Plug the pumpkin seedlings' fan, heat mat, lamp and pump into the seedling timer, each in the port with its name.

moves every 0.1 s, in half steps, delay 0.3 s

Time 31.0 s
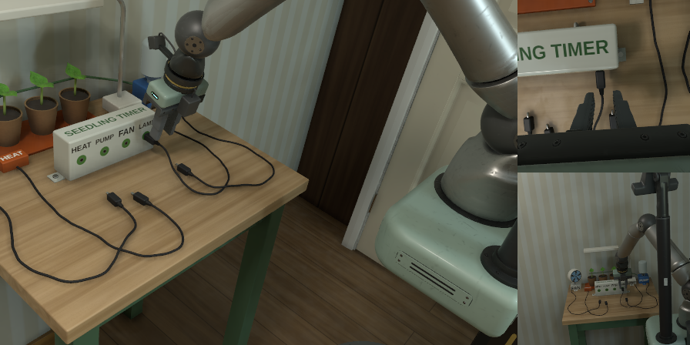C533 R479635470479597516563500578025e557518447

R524504490
R515502494
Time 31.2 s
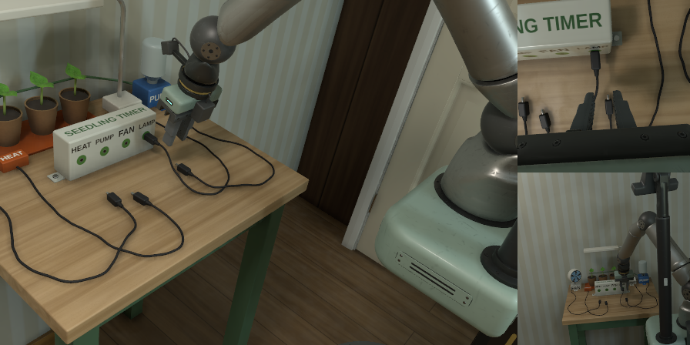C533 R485635466479596516562501578025e560515445

hold
hold
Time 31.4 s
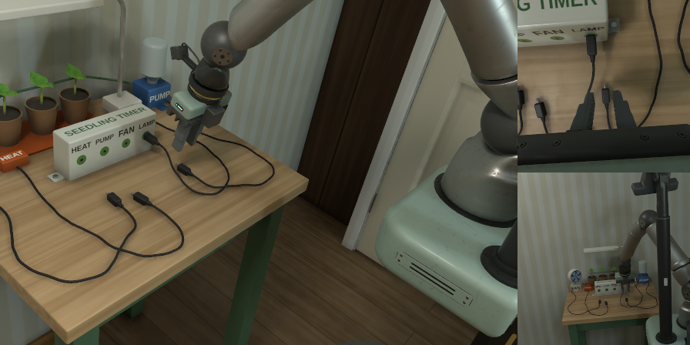C533 R489636464479597516561500579025e562513443

hold
R498516501
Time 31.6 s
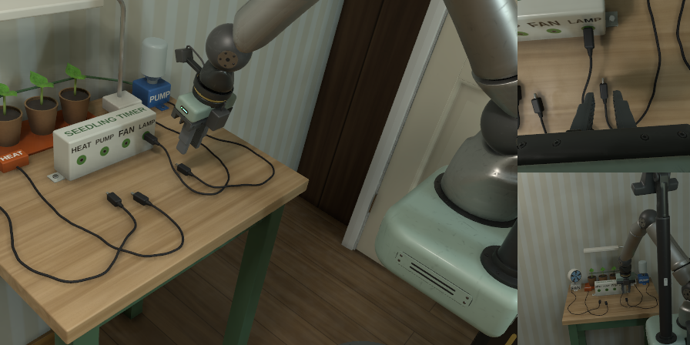C533 R491636464480597516562500579025e563513443

R496534502
R496550502
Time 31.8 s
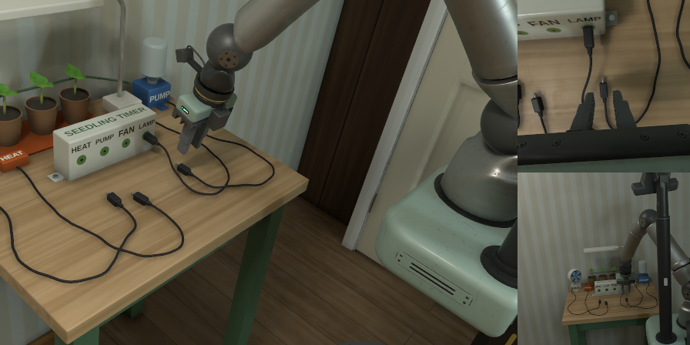C533 R491636464480597516562500579025e563512443

R498554501
R500544500
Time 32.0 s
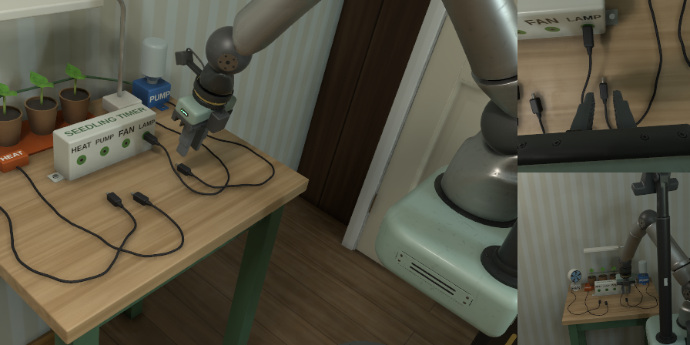C533 R491638464480597515562500579025e562513443

R500528500
R500514500
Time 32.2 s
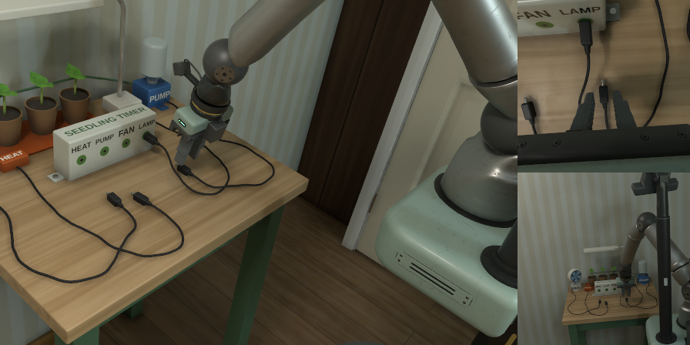C533 R490644464480597515562500579025e559516443

hold
hold
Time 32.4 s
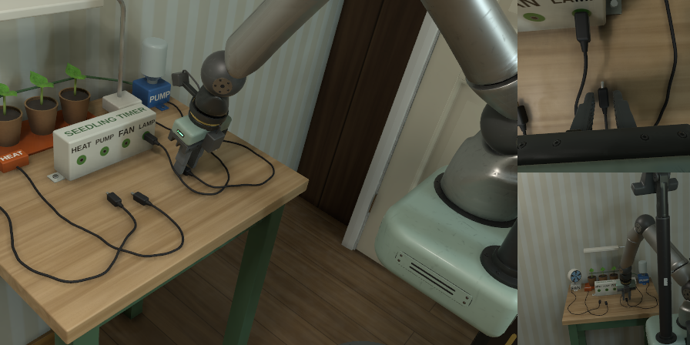C533 R490649464480597515562500579025e556519443

hold
R500500500500500500475
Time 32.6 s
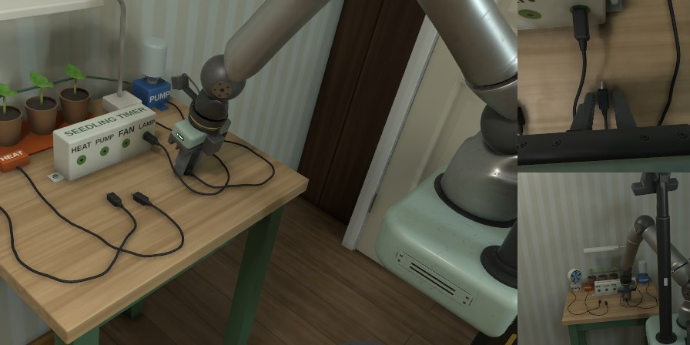C533 R490650464480597515562500579025e555520443

hold
hold
hold
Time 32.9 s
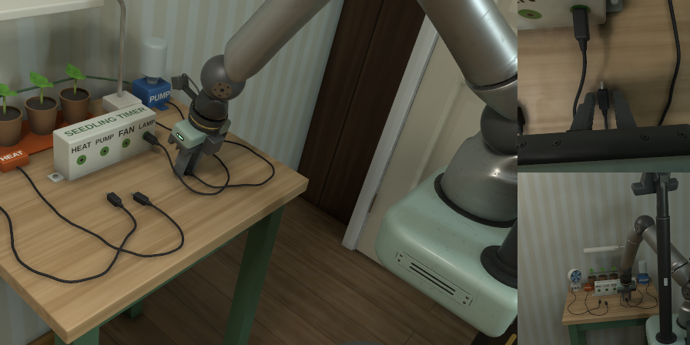C533 R490650464480597515562500579025e555520443

R500492500
R498480501
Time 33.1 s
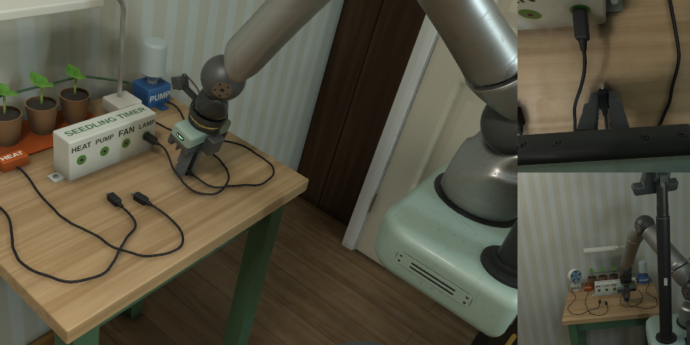C533 R490650464480597515562500579013e555520443

R495462502
R489442500
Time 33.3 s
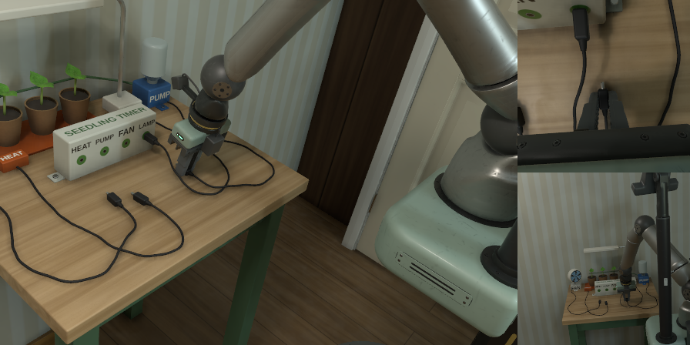C533 R490650464480597515562500579013e555520443

R473442488
R449460468502502499500
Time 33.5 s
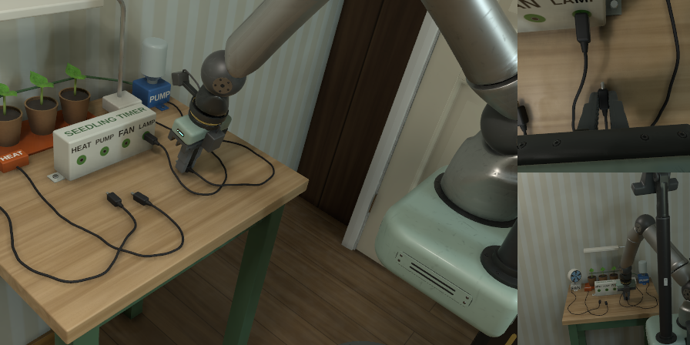C533 R490647464480597515562500579013e556519443

R430482454
R425494448500502500500
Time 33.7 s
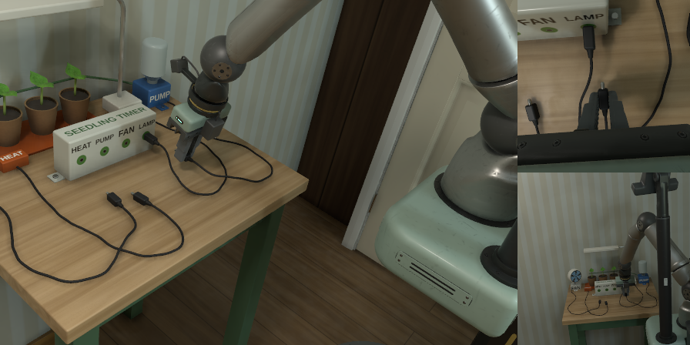C533 R488640464479597515562500579013e559516443

R426502452
R429508457
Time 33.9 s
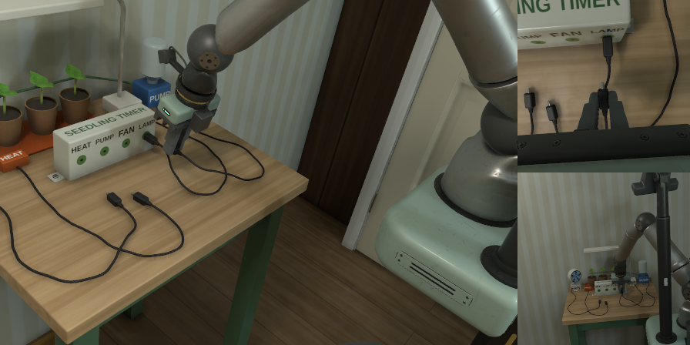C533 R482636459480597516562500578013e559516441

R440516474501502502500
R457526497
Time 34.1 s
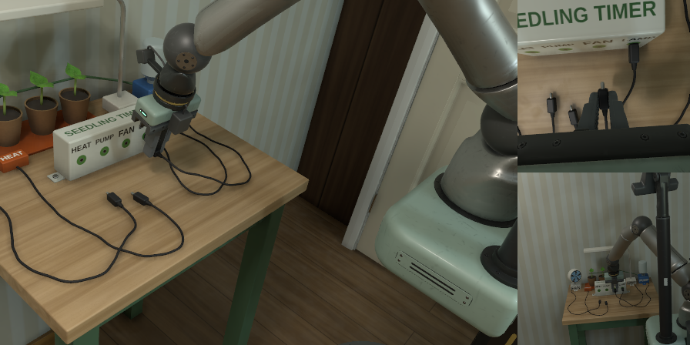C533 R473636454480597516563500578013e555520438

R471526513
R480516515
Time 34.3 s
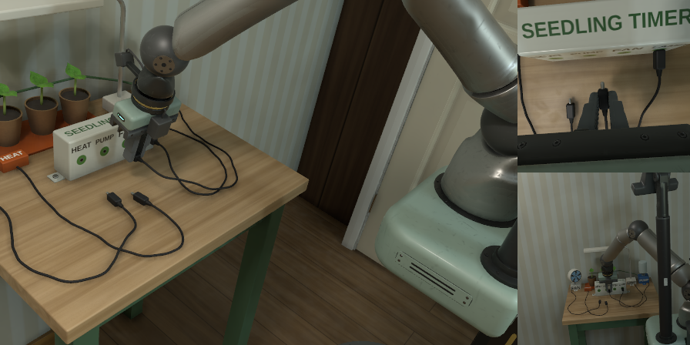C533 R466637450480597516563500578013e551525436

R489504509
hold
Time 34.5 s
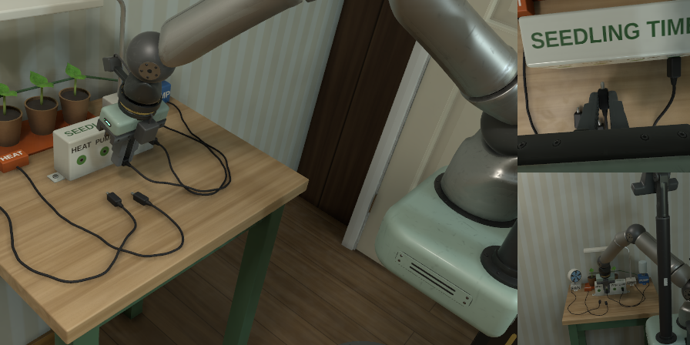C533 R462640450480597517564500577013e547530435

R501500502
hold
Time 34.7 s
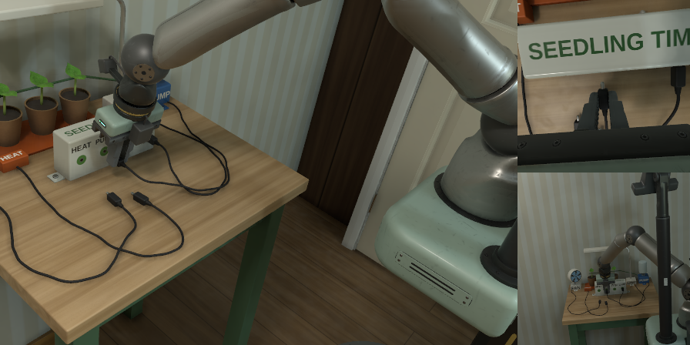C533 R460641451480597517563500577013e546533436

hold
R495500504
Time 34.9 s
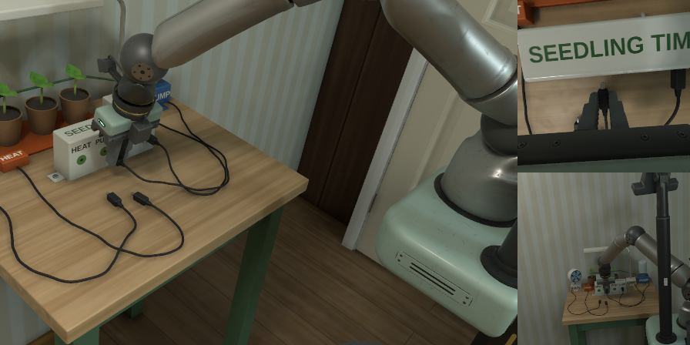C533 R459641452480597517563500577013e545533437

R491500508
R487500510
R486500508
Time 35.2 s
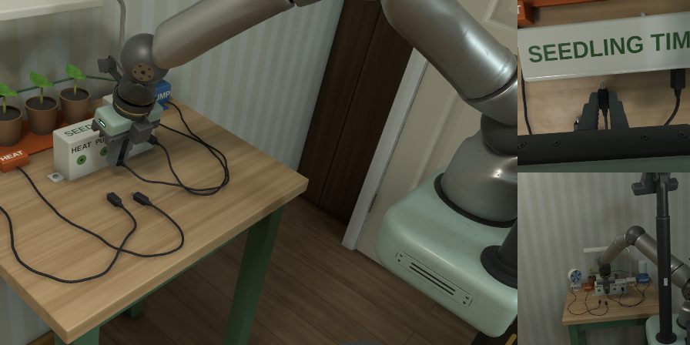C533 R459641452480597517563500577013e545533437

R487500510
R486500513
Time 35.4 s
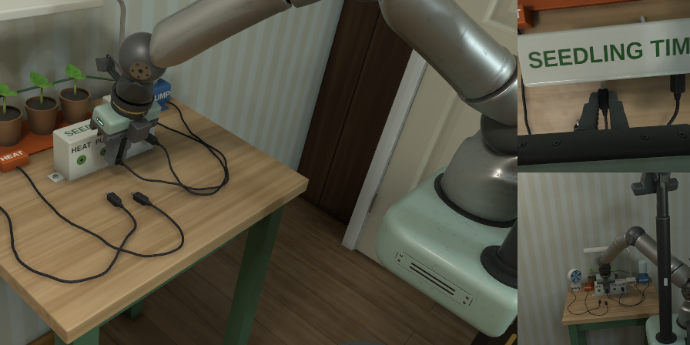C533 R458641453480597517563500577013e545534437

R482500514
R479500516
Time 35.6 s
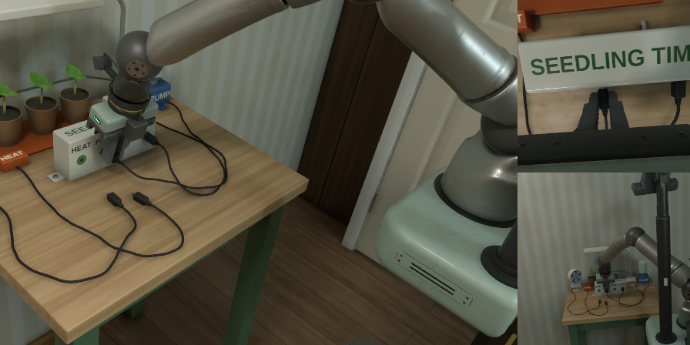C533 R457641454480597517563500577013e544535438

R482500514
R485500511
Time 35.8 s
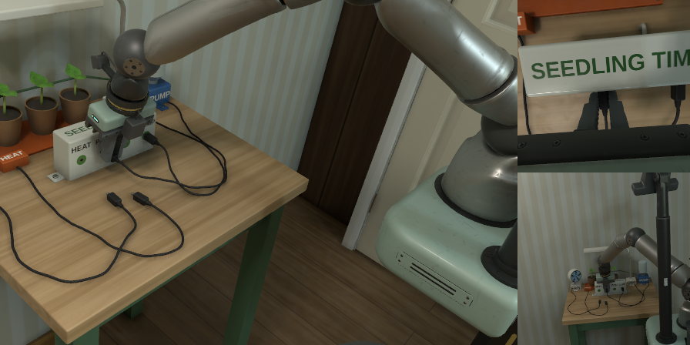C533 R456641454481597516563499577013e543536439

R493500505
R501500497
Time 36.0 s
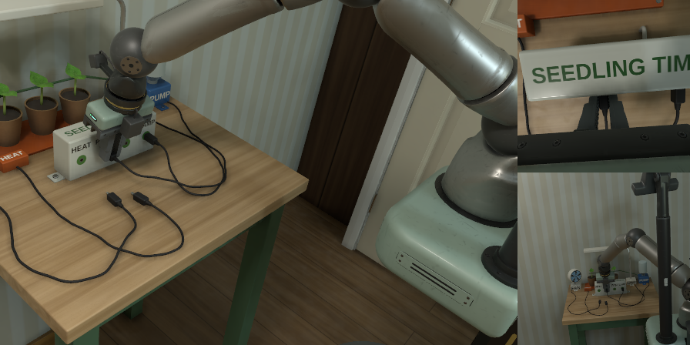C533 R456641455482597516563499577013e543537439

R503500497
hold
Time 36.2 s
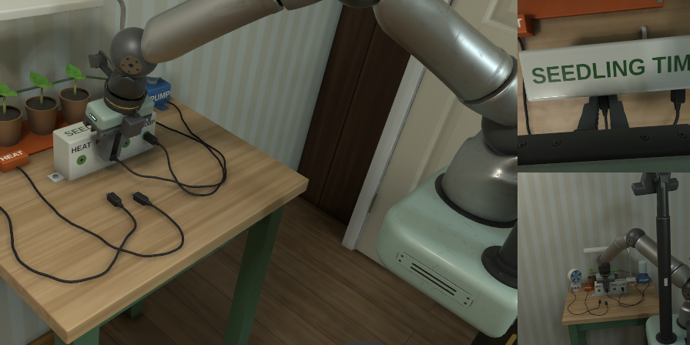C533 R456641455482597516563499577013e543537439

hold
R502500499500500500512
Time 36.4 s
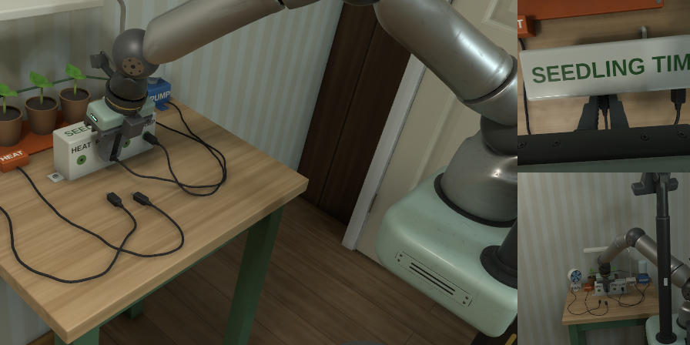C533 R456641455480597517563500577013e543536439

hold
hold
hold
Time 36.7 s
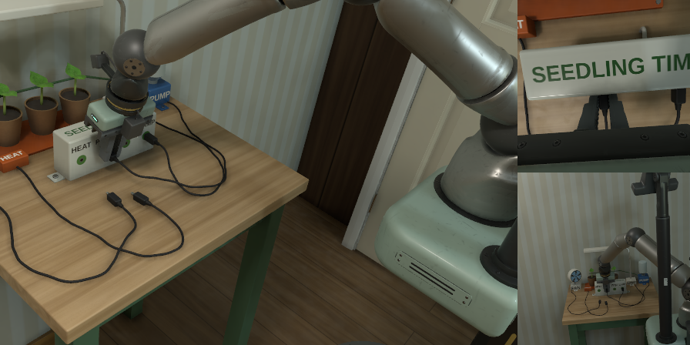C533 R456641455480596517563500577013e543536439

R502492499
R505480496
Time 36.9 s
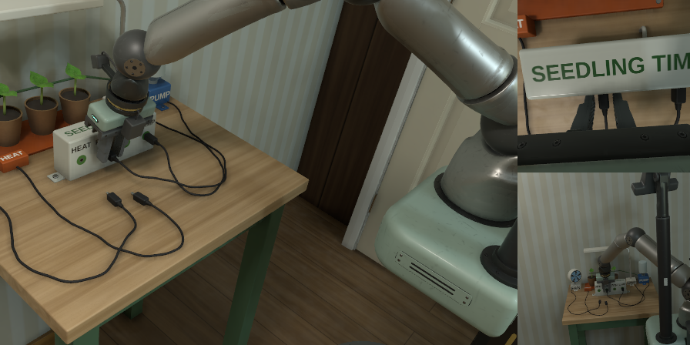C533 R456641455480596517563500578025e544536438

R517472484500498500500
R536470467499494498500
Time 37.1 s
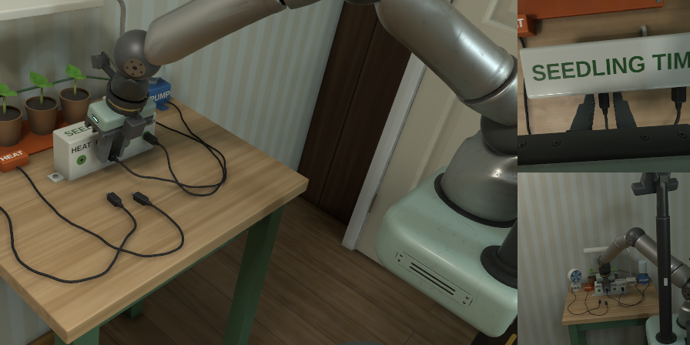C533 R456641454480596517563500577025e544536438

R549476452500490500497
R557492445500488500500
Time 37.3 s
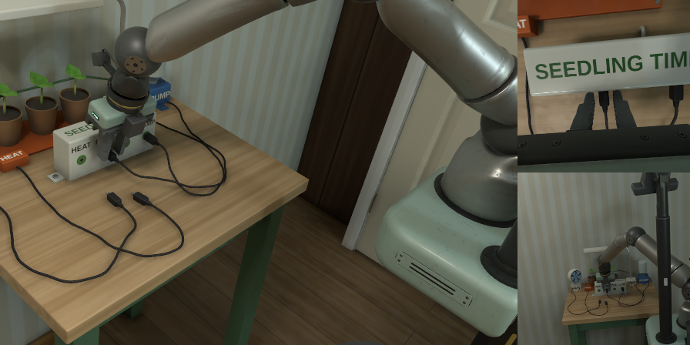C533 R456639454480596517563500577025e545534438

R555504445500488500500
R547506453499490498500
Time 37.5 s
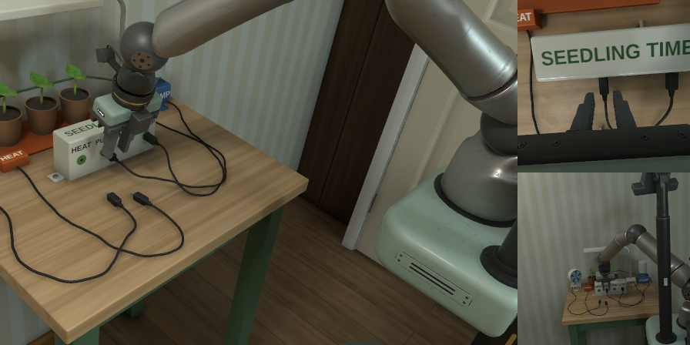C533 R460636451480597516562500579025e548530437

R535504465499492498500
R521504478
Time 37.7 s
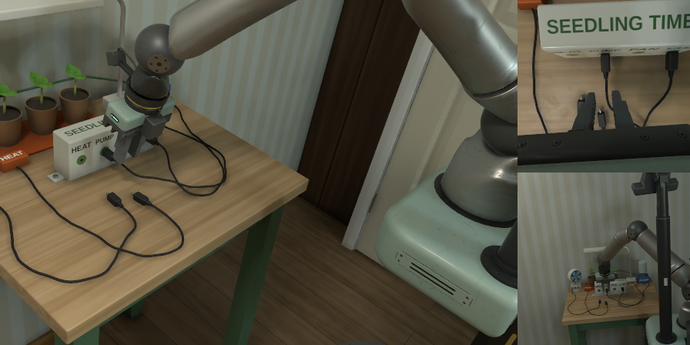C533 R466635444478596515558500582022e552525434

R512502488500498500500
hold
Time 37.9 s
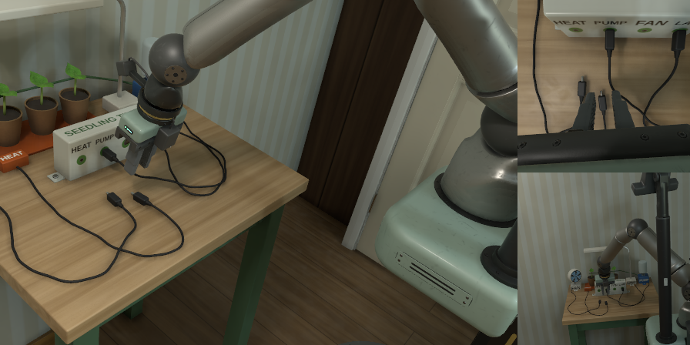C533 R472635439478597514555500584022e554522431

hold
hold
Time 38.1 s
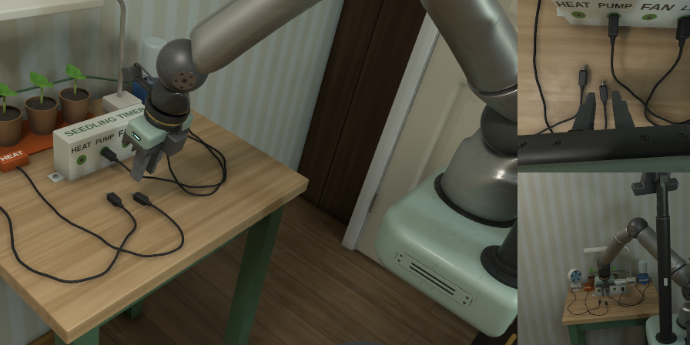C533 R474636436478597514553500585022e556520430

R498516501
R496534502500500500503
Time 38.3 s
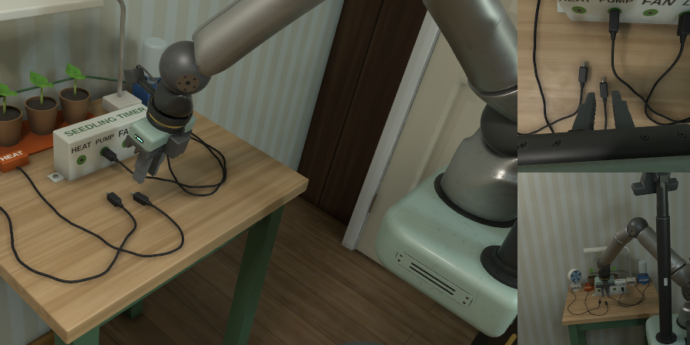C533 R475636436478597514552500585022e556520430

R496548502
R497554503
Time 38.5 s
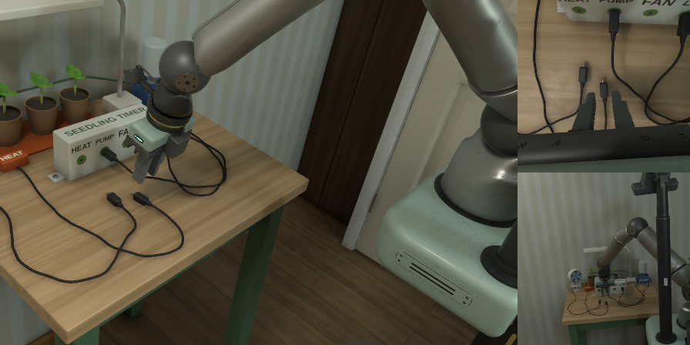C533 R475636436478597513552500585022e556520430

R498544501
R500528500
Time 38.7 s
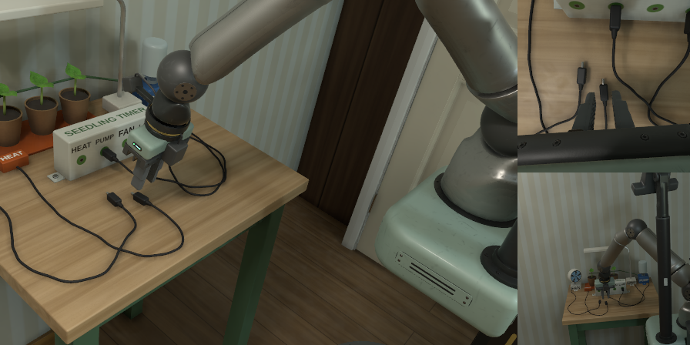C533 R474641436478597513553500585025e554522430

R502512499
R500506500
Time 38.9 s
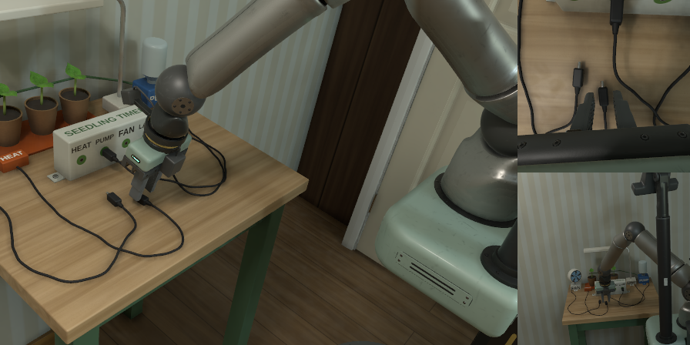C533 R474647436478597514553500585025e552526429

hold
hold
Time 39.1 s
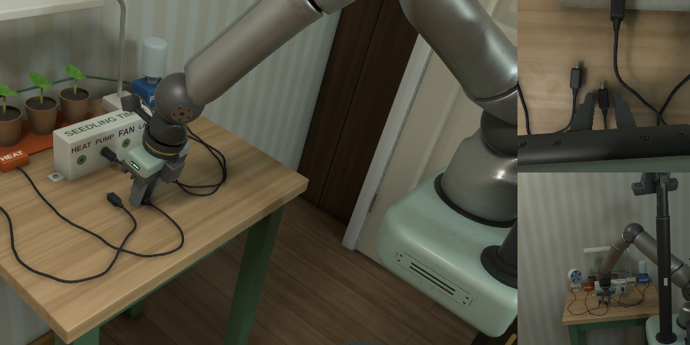C533 R474649436478597513553500585025e550527429

R500498500500500500475
hold
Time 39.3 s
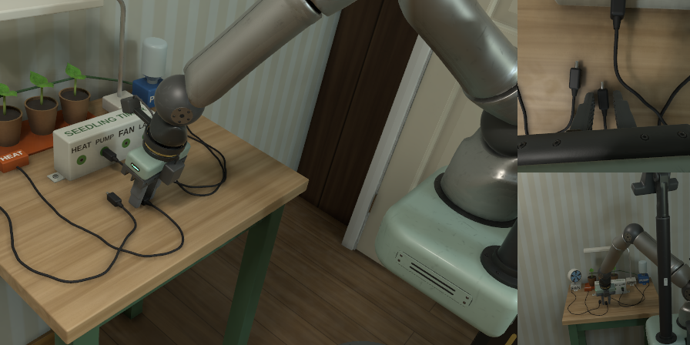C533 R474650436478597513553500585025e550528429

hold
hold
R500498500
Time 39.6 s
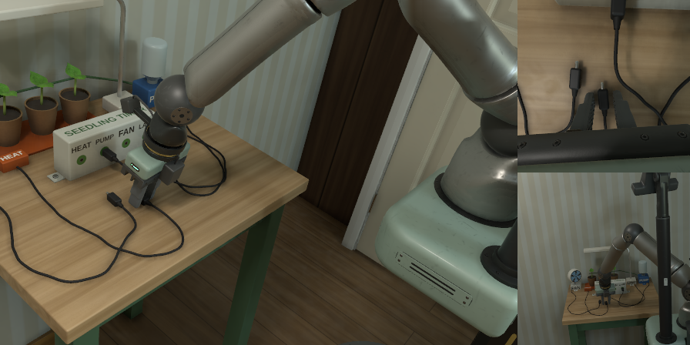C533 R474650436478597513553500585023e550528429

R499484503
R495466502500502500500
R482444504500506500500
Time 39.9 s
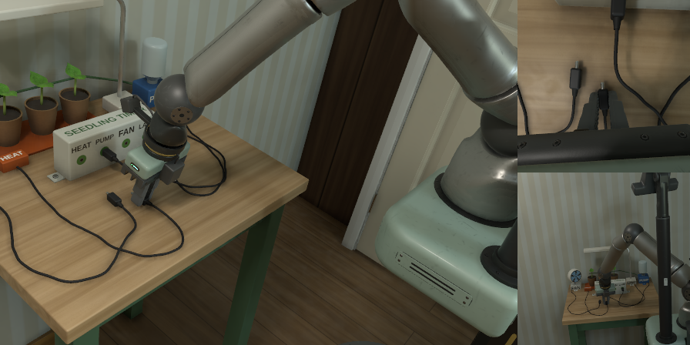C533 R474649436478597513553500585013e550528429

R465432505500510500500
R437456506500514500500
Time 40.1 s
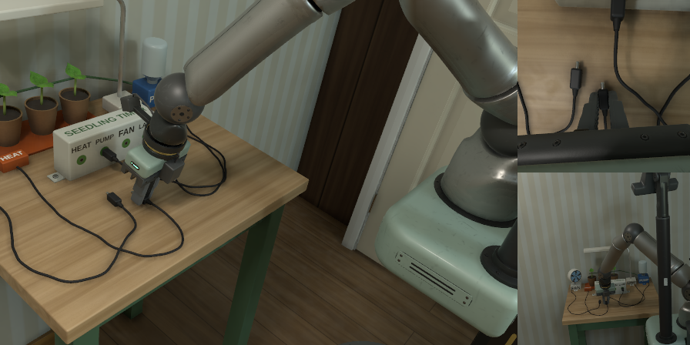C533 R474648437478597513553500585013e551527429

R415490507500514500500
R422518512500510500500
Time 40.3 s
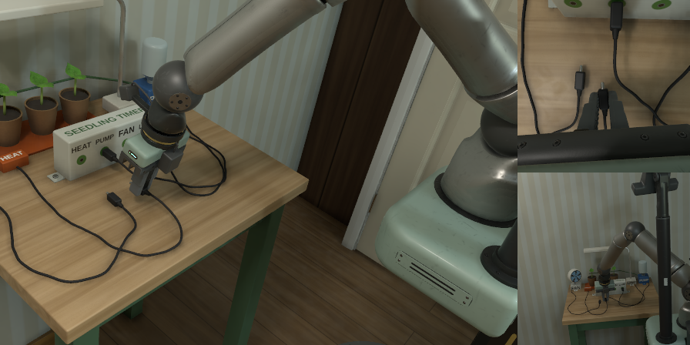C533 R472642437478597514554500584013e552525429

R445528520500506500500
R467524519
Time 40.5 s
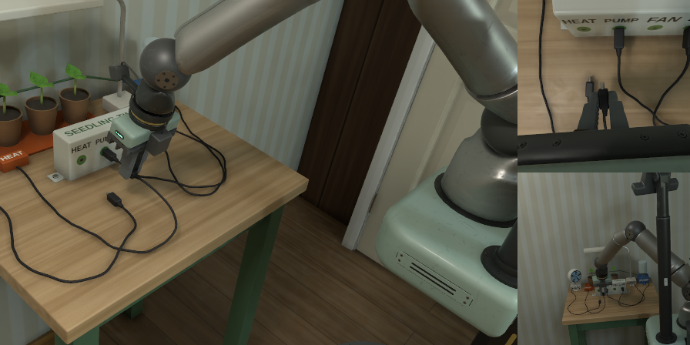C533 R466636437479597515559500581013e551526430

R479514516
hold
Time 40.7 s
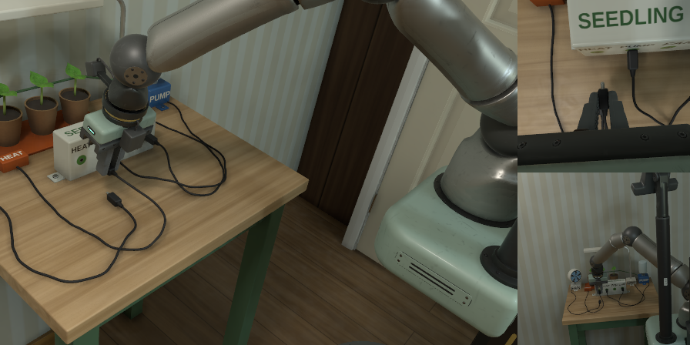C533 R457638439480597516562500578013e546534430

hold
R500500500
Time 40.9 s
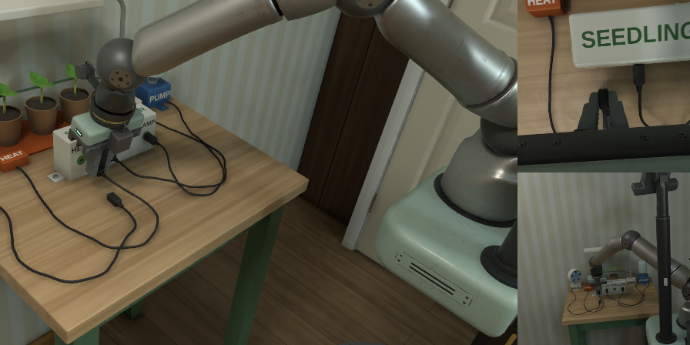C533 R453641441481597516563500578013e543539431

hold
R498500501
